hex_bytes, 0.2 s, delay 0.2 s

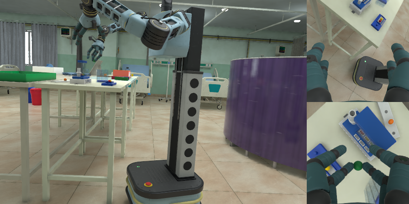R -432 -62 1613, -27 90 -33, -78 0 63, 38, tips 19 -27 131, 19 27 131, -19 16 130, -19 -15 131. L -314 -141 1101, -22 64 73, 78 -33 53, 112, tips 19 66 131, 19 -66 131, -19 -66 131, -19 66 131. Base. Camera 896, 1 14 99, 100 -6 0

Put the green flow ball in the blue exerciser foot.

6DF6668EE8918126C1A85800800800800800800800800800800800800800800800800800800000800800800800800800800800800800800800800800800
